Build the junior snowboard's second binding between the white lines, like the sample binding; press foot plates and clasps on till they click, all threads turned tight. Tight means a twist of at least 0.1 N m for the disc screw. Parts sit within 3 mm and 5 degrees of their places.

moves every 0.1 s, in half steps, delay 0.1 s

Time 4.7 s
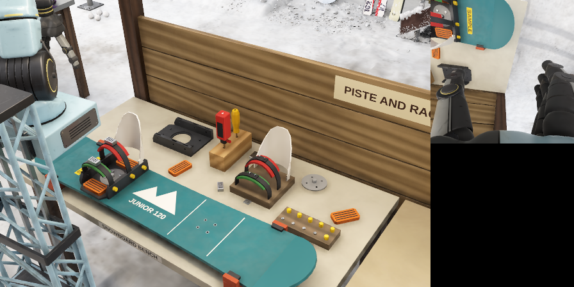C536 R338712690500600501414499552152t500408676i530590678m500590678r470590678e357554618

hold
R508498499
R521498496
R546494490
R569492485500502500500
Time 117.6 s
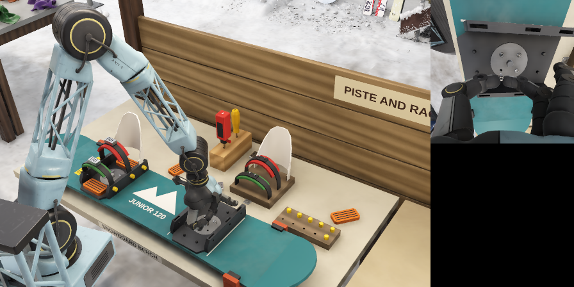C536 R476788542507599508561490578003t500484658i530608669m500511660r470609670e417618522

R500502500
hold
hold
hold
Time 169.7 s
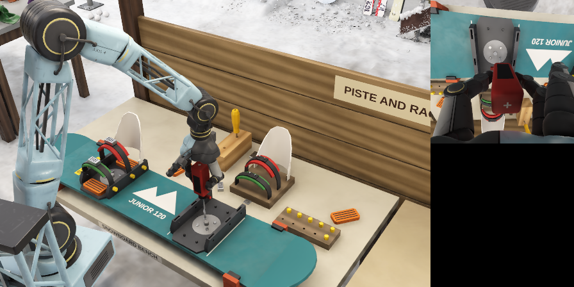C536 R474758556495600503421494561034t500472674i530606672m500530678r470595676e406611509

R500508500
hold
hold
hold
hold
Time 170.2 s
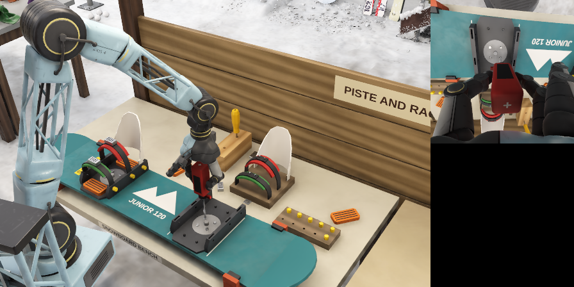C536 R474758556495600503421494560034t500472674i530606672m500530678r470595676e406611509

R498510499
hold
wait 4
R500512500
hold
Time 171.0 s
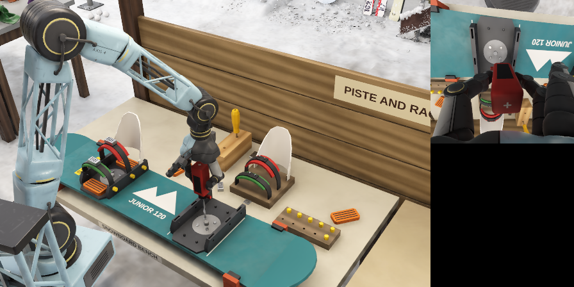C536 R474758556495600503420494560034t500472674i530606672m500530678r470595676e406611509

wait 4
R498514499
hold
hold
R498512499
R498508499
R500502500500502500500
R500496497500500500500
R501486493500498500500
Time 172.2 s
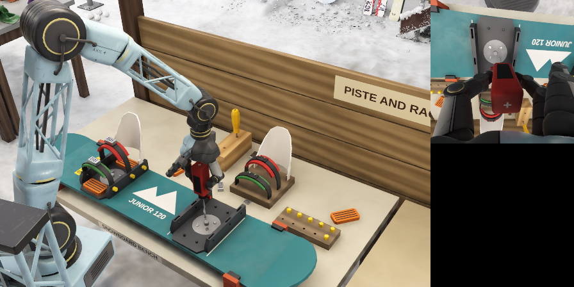C536 R474758556495600503420494559034t500472674i530606672m500530678r470595676e406611509

R502476484
R506468466
R505470451
R507486445499504502500
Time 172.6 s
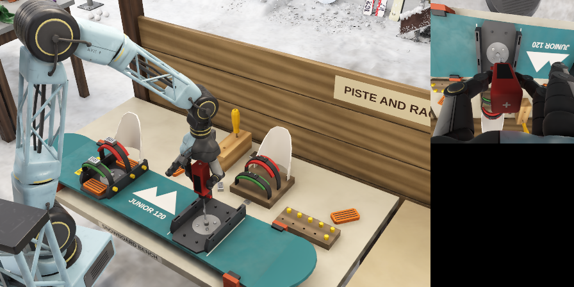C536 R475754551495600503419494559034t500472674i530606672m500529678r470595676e403610506

R506496449499506502500
R504504462
R500506480500502500500
R501506493
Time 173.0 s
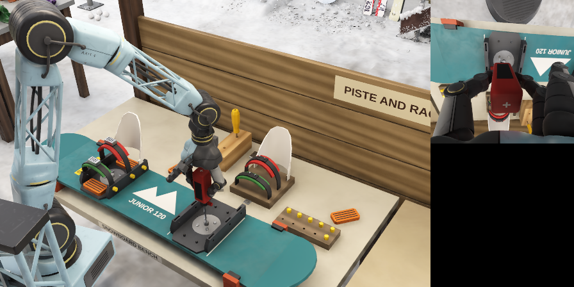C536 R476754542494600503421494561034t500472674i530606672m500529678r470595676e402608502

hold
hold
hold
R500504500
R500508500
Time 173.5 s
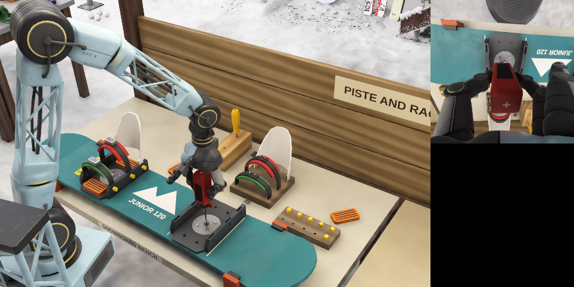C536 R476754541495600503421494561034t500472674i530606672m500529678r470595676e402609502

R500514500
R500514500498500499500
R500514500
R499516502
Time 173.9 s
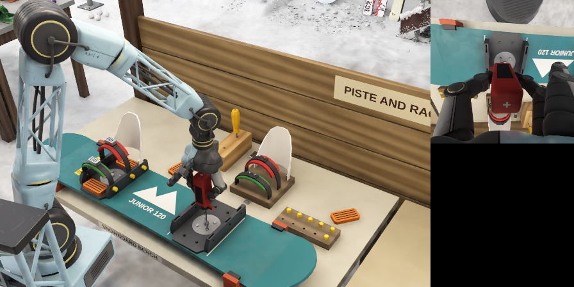C536 R476757541495600502421495561034t500472674i530606672m500530678r470595676e404609503

R499518502
R500520500
R498520499
hold
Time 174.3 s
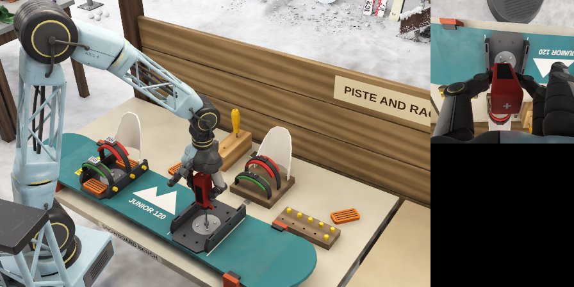C536 R476757542495600502421495561034t500472674i530606672m500530678r470595676e404609504

hold
R497520500
hold
hold
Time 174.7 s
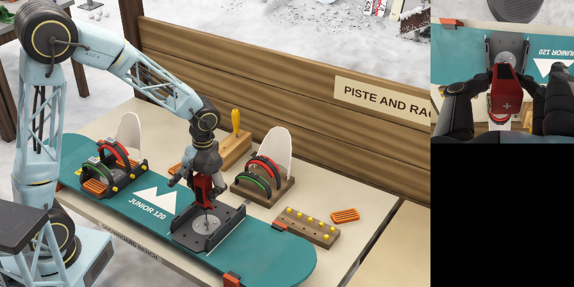C536 R476757542495600502421495561034t500473674i530606672m500530677r470595676e404609504

hold
hold
R498520499
hold
